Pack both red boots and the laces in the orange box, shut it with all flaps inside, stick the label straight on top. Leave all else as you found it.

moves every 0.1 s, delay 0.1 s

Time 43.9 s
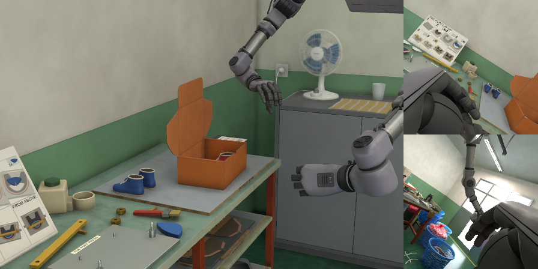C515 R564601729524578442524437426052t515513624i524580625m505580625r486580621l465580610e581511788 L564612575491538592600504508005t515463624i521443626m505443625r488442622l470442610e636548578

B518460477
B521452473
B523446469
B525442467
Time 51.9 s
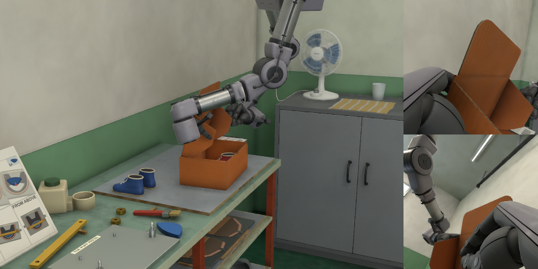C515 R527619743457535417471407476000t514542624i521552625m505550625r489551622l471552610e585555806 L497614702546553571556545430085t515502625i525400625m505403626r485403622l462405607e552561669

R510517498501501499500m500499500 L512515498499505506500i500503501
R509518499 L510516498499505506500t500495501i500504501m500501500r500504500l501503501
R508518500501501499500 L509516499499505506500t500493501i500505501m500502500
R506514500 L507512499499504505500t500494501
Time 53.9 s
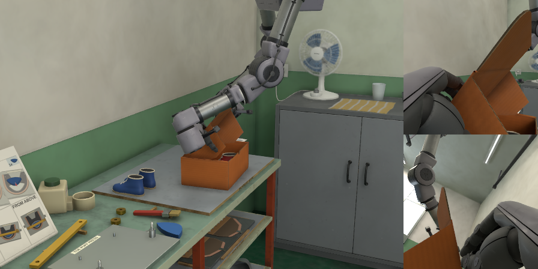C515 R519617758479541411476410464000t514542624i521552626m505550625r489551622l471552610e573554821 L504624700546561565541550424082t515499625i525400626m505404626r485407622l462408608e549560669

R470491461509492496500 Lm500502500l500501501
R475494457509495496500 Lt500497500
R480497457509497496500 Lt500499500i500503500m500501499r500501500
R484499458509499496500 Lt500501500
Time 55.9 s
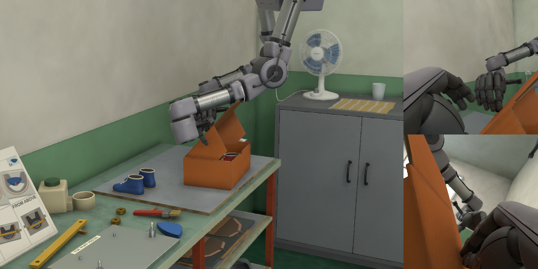C515 R504620724500564423475425438000t514545623i521552626m505551626r489551622l471552610e571562794 L494613693535564568543554428073t515504624i524414626m505417625r486418622l466425610e553560664

L503472499501486511500i499511500m500511500r501511500l502511500
Rt503512495i499490496 L510474505502485511500i499511500m500511500r501511500
Rt502509497i499492497m500496498 L514475508503484511500i499511500m500511500r501511500l501505500
L518476510503483511500i499511500m500511500r501506499l501503500
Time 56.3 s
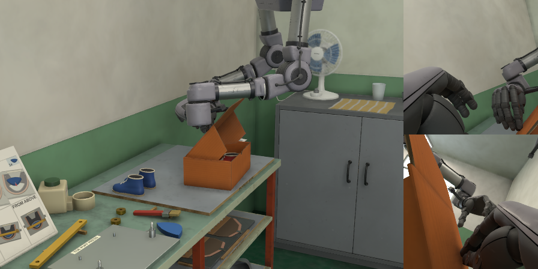C515 R504620724500564423475425438000t514546623i521553626m505551626r489551622l471552610e571562794 L494601693510568573547561437059t515504624i523427625m505431625r487432622l469438609e572563661

Ri499491497 L520477512502483511500i499511500m500505500r501506499
L523480512501484511500i499506500m500506500r500504500
Rt502508497i499492497 L525481513501483511500i500505500
Rt502507497m500496498 L528482514500483511500t500494501i500502499m500502499
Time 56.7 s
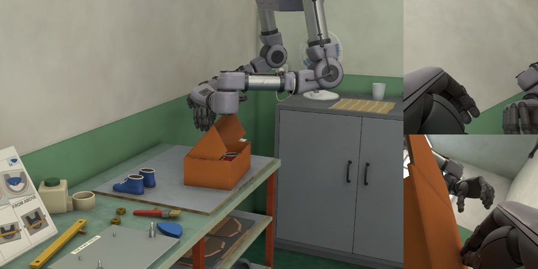C515 R504620724500564423475425438000t514546624i521553626m505552626r489551622l471552610e571562794 L500592697482566573550570449048t515504624i522440626m505440626r488441622l469441609e596561662

L530483515500483510500t500498500m500501499
Rt502509497 L533485515499483509500t500496500i500501500
Rt503511496i499491497m500495498 L536489515499483508500t500494500
L538495514499483507500t500491500
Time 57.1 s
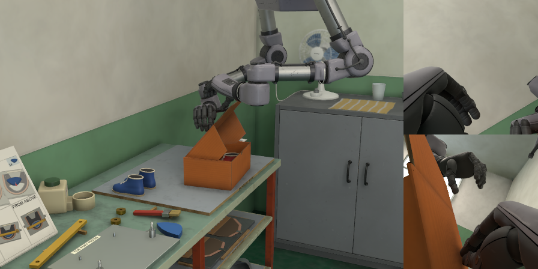C515 R504620724500564423475425438000t514545623i521553626m505551626r489551622l471552610e571562794 L510585702458562566551577460042t515500625i521442625m505443625r488442622l469441609e621551669

Rt502509497i499491497m500496498 L538502512498484504500t500489500
Rt502506498i499493497m500497498 L537508510498487502500t500490500
L536514509498489500500t500490500
Rt502508497m500497498 L533516506498490499500t500490500
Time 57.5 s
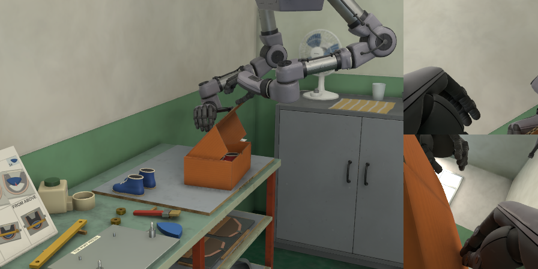C515 R505620724500564423475425438000t514545624i521552626m505551626r489551622l471552610e571562794 L527584708437560550553580471028t515487625i521443625m505443625r488442622l469441609e639537678

Rt502511496i499491497m500496498 L530516503497491499500t500490500
Rt502512496m500495498 L521512500498494499500t501490500
Rt502511496 L510506499499497499500t501491500m500500501
Rt501503499i500495498m500498499 Lt500494500
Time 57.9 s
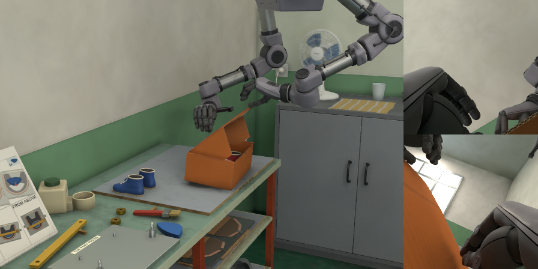C515 R505620724500564423475425438000t514545624i521553626m505551626r489551622l471552610e571562794 L539590709432562539558578476014t515473624i521443625m505443625r488442622l469441609e646528681

Rt501499500i500497499m500499499 Lt500495500
Ri500498499 Lt500498500i500501500m500501500
Rt501500499i500497499 Lt501492498i500504499m500502499
Rt501501499 Lt500498500i500500499m500500499
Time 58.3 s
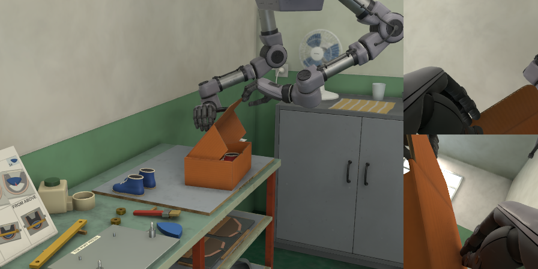C515 R504620724500564423475425438000t514545624i521553626m505552626r489551622l471552610e571562794 L539591709432563538558578476008t515466624i521443625m505443626r488442622l469441609e647528681

Rt501502499i500496499 Li500499500m500499500
hold
L497496503t500499501i500502501m500503501r500504500l501504500
R500500500 L491489507t500496500i500504500m500505500r501506500l501505500
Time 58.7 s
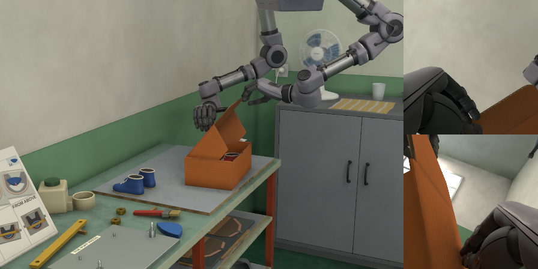C515 R504620724500564423475425438000t514544623i521553626m505552626r489551622l471552610e571562794 L539590709432563538558578476005t515463624i521443625m505443625r488442622l469441609e647528681

R499500500 L487488509t500495500i499505500m500506500l501506500
L489495506t500497500i500502500m500501500r500504499
L492502503t500494498i500504499m500502499
Ri500497499 L494506502t501488496i499507497m500504498r500501500
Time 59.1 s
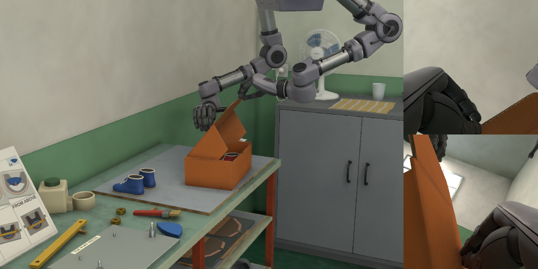C515 R504620724500564423475425438000t514544623i521553626m505552626r489551622l471552610e570562794 L535587711432563538558578476000t515460625i521447626m505448626r489448622l471447610e645528690

L495507502t502483493i499510496m500506497
Rt500502499 L498509501t501491497i499506498m500503499
R497505501 L500509499500500501500t501498499i500503499m500500501
R490513504500499499500t502507498i500494498m500497499
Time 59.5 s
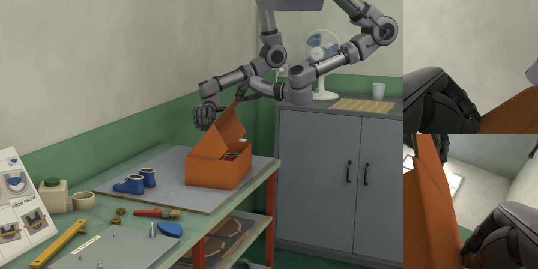C515 R504620724500564423475425438000t514544623i521553626m505552626r489551622l471552610e570562794 L533589712432562539558578476000t515457624i521448625m505450624r489449622l471448610e643531691

R483520507501498499500t502513495i499491496m500495498
R481523509502498499500t503514494i499489495m500494497
R479526510502498499500t502509497i499492497m500496498
R472531511502498499500t502504499i500494498m500497499
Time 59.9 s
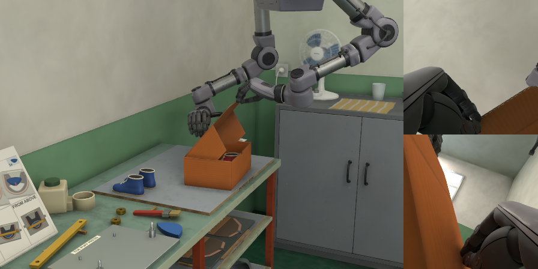C515 R498627727503564423475426437000t514546623i521553626m505552626r489551622l471552610e560564794 L533591712431562539557578476000t515458624i521448625m505451625r489449622l471448610e643531690

R472532510t502506498i499493497m500496498
R482527506502499500500t502505499i499493498
R497519501502499499500t502508498i499493497 Lm500500499
R506512499t502510497i499492497
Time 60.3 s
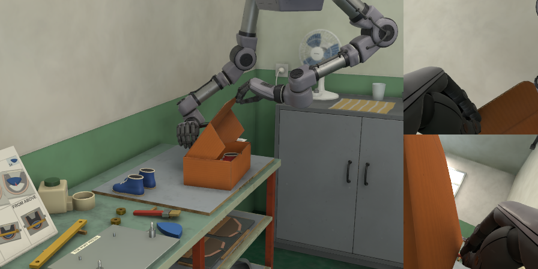C515 R488639730504565424476427436000t514545623i521553626m505551626r489551622l471552610e538563792 L533591712431562538557578476000t515458624i521448625m505450626r489449622l471448610e643532690

R506507498t502508497 L504505499
Rt502510496i499491497m500496498 L511513497500499500500
R502501499t502511496 L516520494500499501500
Rt502510497 L518523493
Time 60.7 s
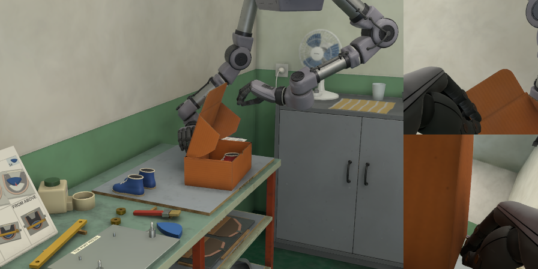C515 R490642730505566425476428435000t514545624i521553626m505551626r489551622l471552610e534563791 L535594711431562538558578477000t515458624i521448625m505450625r489449622l471448610e643532688

Rt501501499i500496498m500498499 L516525494501499502500
Rt501499500i500497499m500499500 L511527496501499502500
L506527498501499502500
Rt501502499m500498499 L502524500t500497499i500502499
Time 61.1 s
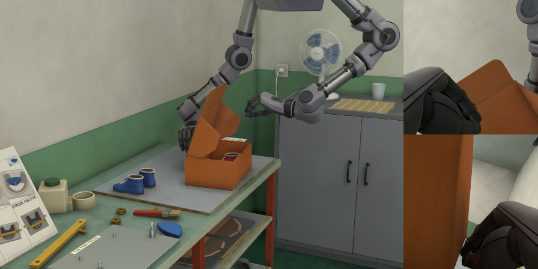C515 R490642730505566425476428435000t514544624i521553626m505552626r489551622l471552610e535563791 L541604709429560538556580478000t515458624i521448625m505450625r489449622l471448610e641535682

Rt500502499 L500519501500499501500
L497518501500499501500
L496517502500500501500
L494516502500500501500t501496499i500503499
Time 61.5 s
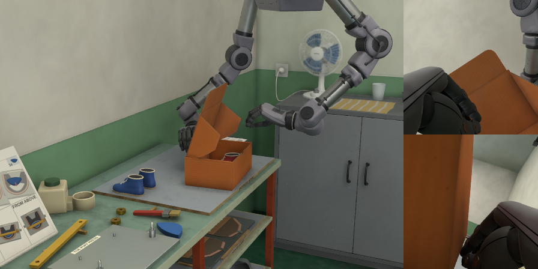C515 R490642730505566425476428435000t514543624i521553626m505551626r489551622l471552610e535563791 L541613709427558537554581480000t515458624i521448625m505450625r489449622l471448610e635541682

L497507501
L504490499500500499500
R499496500 L508482497m500501500
R495488501501500499500 L506488498500501499500
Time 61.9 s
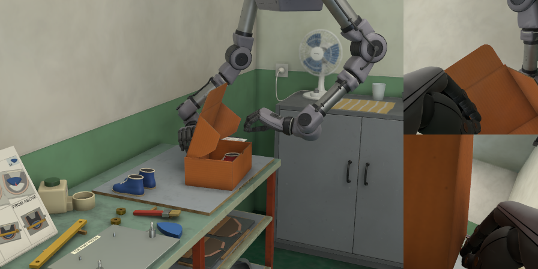C515 R490642730505566425476428435000t514543624i521553626m505551626r489551622l471552610e535563791 L540615709427557537554582480000t515458624i521448625m505449625r489449622l471448610e634542682

R499480500502499499500
R513474496
R527473490501499499500 L500501500t500497499
R532476488 L500503500
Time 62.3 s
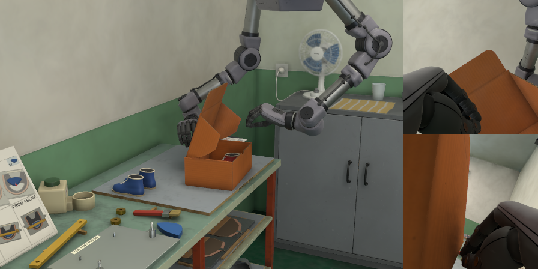C515 R491635730507568427476430433000t514543624i521553626m505551626r489551622l471552610e547564793 L542612709428558538554581479000t515458624i521448625m505450625r489449622l471448610e636540682

R526481490500499499500 L497509501500499501500
R514490495 L494517502
L491522504501499502500
L489520504501500502500
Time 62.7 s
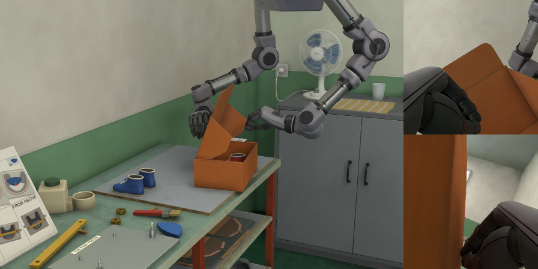C515 R502627726509568428476431432000t514543624i521553626m505551626r489551622l471552610e562564793 L541616709427557537554582480000t515458624i521448625m505450625r489449622l471448610e633543682

L490516503501500502500
L490513503
L490510504500500501500
R500500500
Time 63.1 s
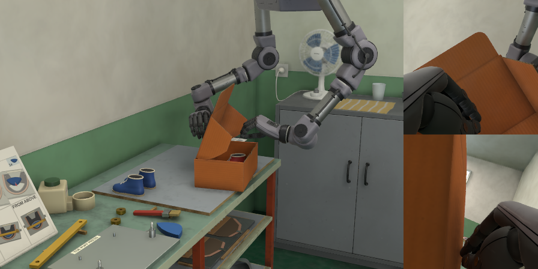C515 R502627726509568427476431432000t514543624i521553626m505551626r489551622l471552610e562564793 L536623711425554538551584481000t515458624i521448625m505450625r489449622l471448610e625549683

Rt500502499i500498499
hold
hold
R503489497 L512506497499501500500
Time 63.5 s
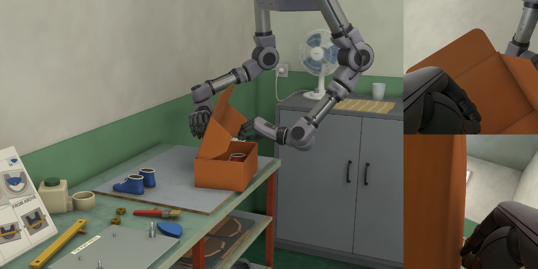C515 R502627726509568427476431432000t514543623i521553626m505551626r489551622l471552610e562564793 L535624712425554538551584481000t515458624i521448625m505450625r489449622l471448610e623550684

R506478495 L525512495498502500500
R510474494 L531516493498503500500
R509473496499501500500 L526517494498503500500
R508472496 L519522496498503500500
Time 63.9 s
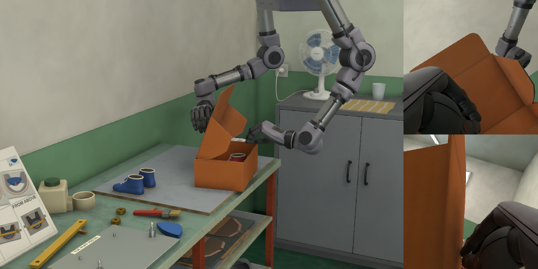C515 R504620724509568428476431432000t514543623i521553626m505551626r489551622l471552610e569562792 L543629710426555538550584478000t515458624i521448625m505450625r489449622l471448610e623550681

R509474496 L513527499498503499500
R508474495 L506530500498502499500
R508475495m500499499 L501528501498502499500
R505484497 L494519503
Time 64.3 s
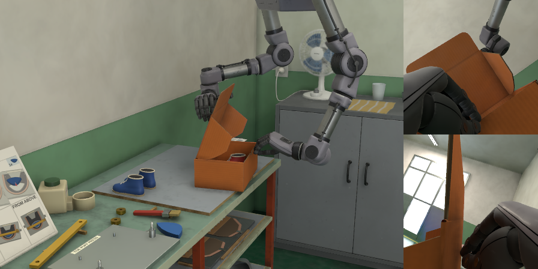C515 R507610723508568427476430432000t514543623i521553626m505551626r489551622l471552610e578560791 L549638709427556539550583474000t515458624i521448625m505450625r489449622l471448610e614556677

R502495499499500500500 L488509504
R501504501m500499500 L487504504500501499500
R501508501499501501500 L489501503
R500509501 L489500503500502500500
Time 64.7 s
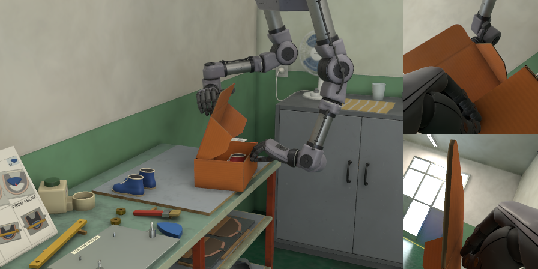C515 R509605722508567427476430433000t514543623i521553626m505551626r489551622l471552610e580559790 L546645710428557540550582472000t515458624i521448625m505450625r489450621l471448610e605559677

R501510501 L487500503t501496499
R501508501
Ri499494498 L491501502
hold
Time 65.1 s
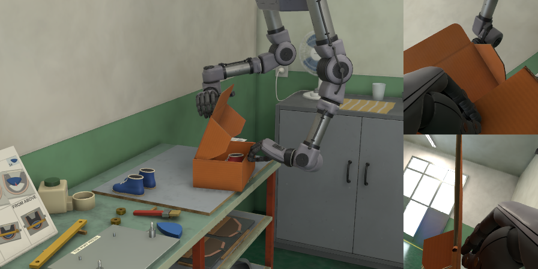C515 R508607722506566426475429434000t514544623i521556627m505551626r489551622l471552610e579560791 L544644711429557541549582471000t515459624i521448625m505453624r489453620l471448610e605559677

Ri499492498
R502504500 Lt500496498
R491500503 Lt500499499i500499500m500495502r500494502l500498500
R478497508 L491501502t500504500i500495501m500491502r499492501l499496500
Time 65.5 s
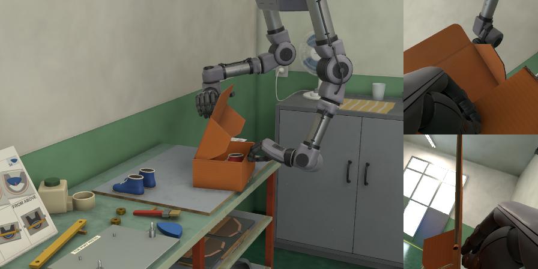C515 R508607722506566425475429434000t514544623i521556627m505551626r489551622l471552610e579560791 L544644711429557541549582472000t515459624i521448625m505452624r489453620l471448610e605560677

R472497520 L488500503500500500500t500507501i501492501m500492501r499488502l498491500
R475500531 L488500503i501494500m500492500r499492500l499493500
R482505543 L487500504m500493500
R487508549m500498499 L485500504500501500500m500497501r500497500
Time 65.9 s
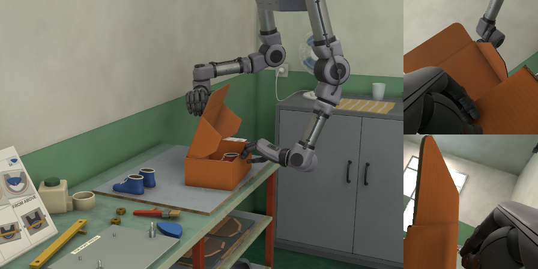C515 R499606730507567426476429434000t514543623i521553626m505551626r489551622l471552610e570561800 L539645712428557541549582472007t515464624i521441626m505443625r488442621l469441609e603560678

R495511554 L486500503m500498501
R502511554499501501500 L490498502500501500500
R511510546499505503500 L504490498500501500500
R518509536498509505500 L517482491501502501500m500498501
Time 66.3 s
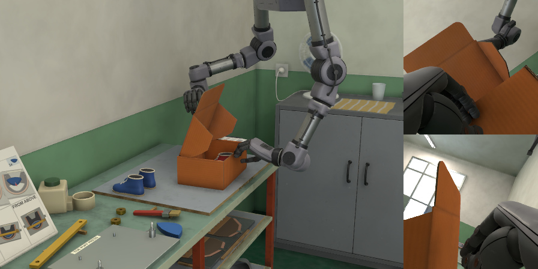C515 R496611754505567426476429434000t514543623i521553626m505551626r489551622l471552610e563557821 L534644713429557542549582471010t515466625i522440625m505441625r488440621l469439609e601561679

R525510523497511507500 L512479477503505503500m500499500
R528510515497512508500 L494479464505509506500m500501500
R530510503497512508500 L479480457506512507500
R532509494497512507500 L475482458505513506500m500501500
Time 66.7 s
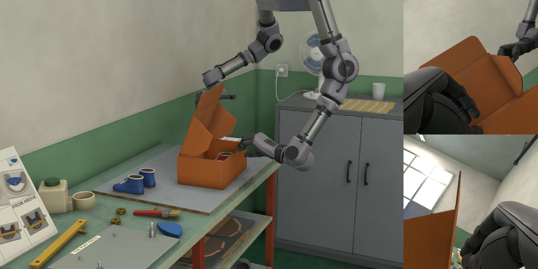C515 R506614764486563424473424441000t514543623i521553626m505551626r489551622l471552610e571549831 L535635702431551551541586471010t515466625i522440625m505440626r488440621l469439609e608558673

R533509489497511507500 L471483459504512505500
R533509489498511507500 L467484460503512504500r500501500
R530509489498511507500 L464487464501511502500
R529509490498510507500 L461488468500510501500
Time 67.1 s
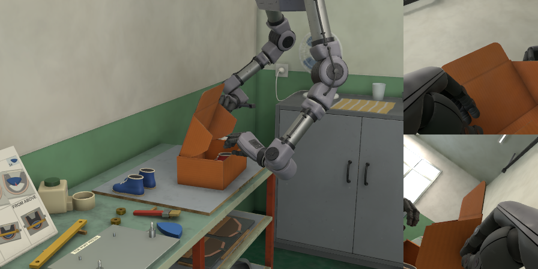C515 R519618760467558426472419449000t514543623i521553626m505551626r489551622l471552610e584547826 L523628686438543566530590469010t515466625i522440625m505441626r488440621l469439609e596560659

R519505493498506505500 L458487478501508501500
L458486491501507501500
R499500501 L463487503501506501500
L472489507501505501500
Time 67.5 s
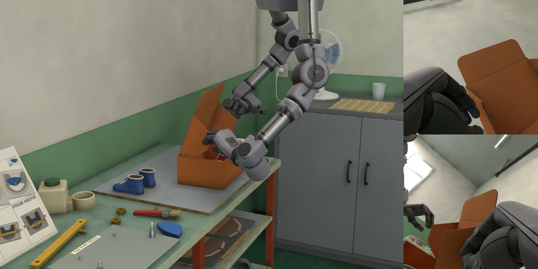C515 R525620757458554427473416453000t514543623i521553626m505551626r489551622l471552610e590547821 L506622679446542573525591466010t515466625i522440625m505441626r488440621l469439609e580560652

L486494505
L495498502
hold
hold
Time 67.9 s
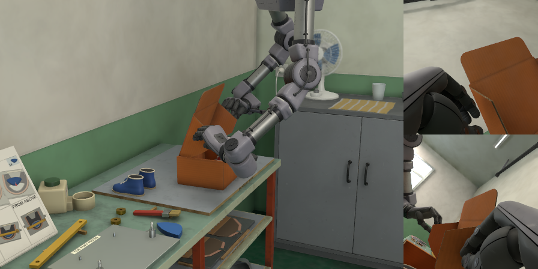C515 R525620757458554427473416453000t514543623i521553626m505551626r489551622l471552610e589547821 L501619680449541575523591466010t515466625i522440625m505441626r488440621l469439609e574561652

R504502489501505500500 L498502511500505500500t500497500i500502500m500502500r500501500l501502500
R508504478501510500500 L497504522501510500500i500501500m500501500r500504500l501504500
R505503474500513500500 L499503523501509501500t501493498i500503499m500502499
R499501478500514500500 L504501520500506500500t500498500i500502500m500502500r500501500
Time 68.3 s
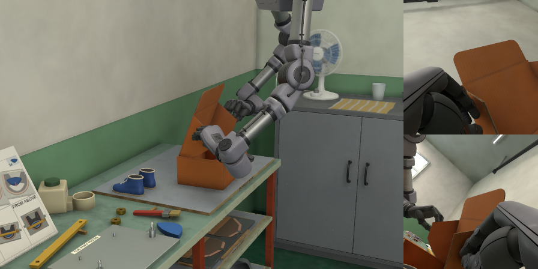C515 R526621752451555432468416455000t514543623i521552626m505551626r489551622l471552610e593548816 L500620686455540580520592465006t515463625i521442625m505442626r488443621l470442610e570561654

R495500480500514500500 L506500518499505500500t500497499i500501500m500501500r500501500
R492499481500514500500 L504499518500505500500t500494498i500502499m500502499
R490498483500512500500 L500498517500505500500t500501500i500501500m500501500
R492498487500510500500 L500498514500504500500
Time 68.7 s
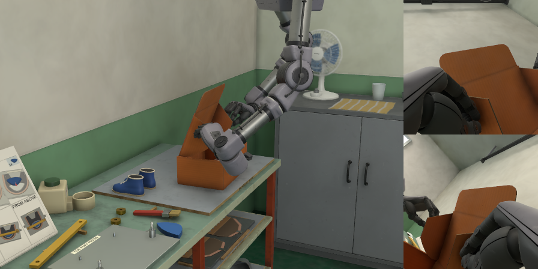C515 R524621744440555442461416462000t514543623i521552626m505551626r489551622l471552610e598548805 L502620693460540582517592464000t515459623i521445624m505444625r488444621l470443609e570562659

R495499493500506500500 L500499508i500499502
R499500499 L500500502
R503501506500496500500 L499501494500499500500i500498501
R507501512500491500500 L499501488500497500500
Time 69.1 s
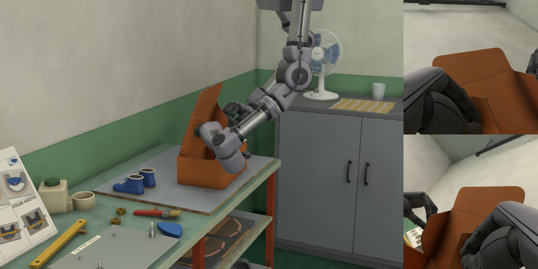C515 R522620742435555448457416466000t514543623i521552626m505550625r489551622l471552610e600548800 L502620696463540584516592463001t515462624i521445626m505444625r488444621l470443609e570563661

R508502515500489500500 L499502484500496500500i500498500
R510502517500490500500 L500502484500497500500
R510499521500494500500 L506498481500498500500
R509495526500497500500t500502499 L514494478
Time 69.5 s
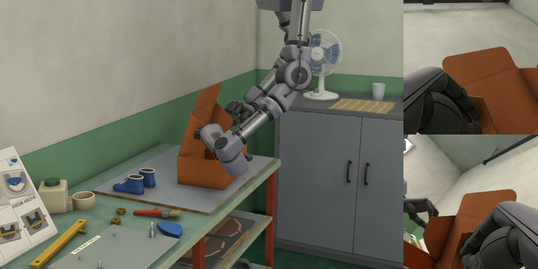C515 R526621748443555439463416460000t514543623i521552626m505550625r489551622l471552610e598548808 L501620690459540582517592464002t515462624i521444625m505444625r488444621l470443609e569562657

R496492528499493498500 L521489479500498500500
R479488528498487497500 L522483483500496500500
R466486522498485497500 L520481496499493499500
R462487516499484496500 L520481508499492499500i500501500
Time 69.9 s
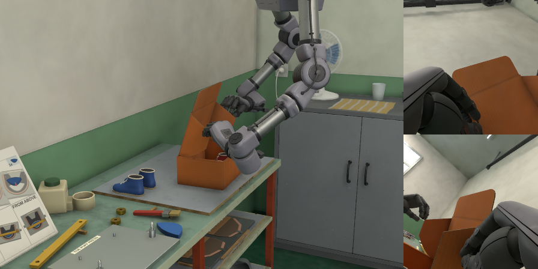C515 R522617759453555431466417456000t514542623i521552626m505550625r489551622l471552610e593545821 L510615682456541580519591464002t515462624i521444626m505444625r488444621l470443609e581560652

R461487509500484495500 L521482518499490498500
R460486503500485495500 L520482523499489497500
R465486493501487495500 L522482526499488497500
R469486482501488494500 L523480527499487496500
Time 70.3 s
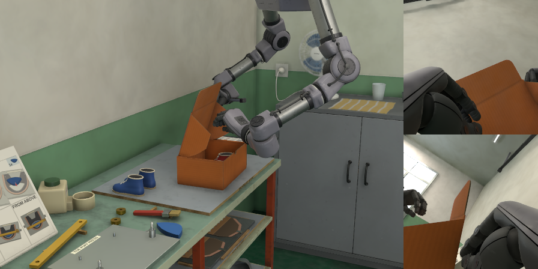C515 R507611762474557422471419450000t514542623i521552626m505550625r489551622l471552610e579547830 L518607689447545572528589465002t515462624i521445626m505444625r488444621l470443609e604556654

R476486473502489494500 L524478529498486495500
R481486466502490495500 L524477529497485495500
R485485462502492495500 L524476527497484495500
R488485462503493494500 L522476524497484495500
